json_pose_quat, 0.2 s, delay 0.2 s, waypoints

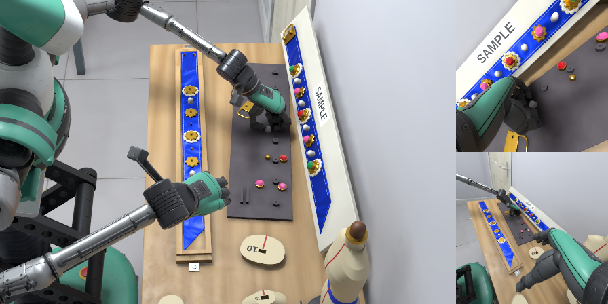R 391 -242 277, -21 37 -91, 80 60 6, 96, tips 15 -12 123, 21 106 124, 4 106 125, -13 107 122, -28 104 102. L 605 227 9, -1 0 -100, -99 13 1, 13, tips 18 -27 106, 18 -67 108, 7 -44 74, -10 -40 66, -21 -39 60. Base. Camera 394 -1116 1305, 6 70 -71, 100 -6 2
{"right": {"position": [0.391, -0.242, 0.277], "rotation": [0.178, -0.432, -0.876, -0.122], "gripper": 0.096, "thumb": [0.015, -0.012, 0.123], "index": [0.021, 0.106, 0.124], "middle": [0.004, 0.106, 0.125], "ring": [-0.013, 0.107, 0.122], "little": [-0.028, 0.104, 0.102]}, "left": {"position": [0.605, 0.227, 0.009], "rotation": [0.003, 0.660, -0.751, -0.002], "gripper": 0.013, "thumb": [0.018, -0.027, 0.106], "index": [0.018, -0.067, 0.108], "middle": [0.007, -0.044, 0.074], "ring": [-0.010, -0.040, 0.066], "little": [-0.021, -0.039, 0.060]}, "base": [0.000, 0.000, 0.000]}

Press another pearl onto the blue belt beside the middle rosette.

{"right": {"position": [0.391, -0.242, 0.278], "rotation": [0.179, -0.433, -0.875, -0.118]}, "left": {"position": [0.605, 0.229, 0.008], "rotation": [0.002, 0.663, -0.749, -0.002], "gripper": 0.014, "thumb": [0.017, -0.026, 0.107], "index": [0.017, -0.067, 0.108], "middle": [0.007, -0.044, 0.073]}, "base": [0.000, 0.001, 0.000]}
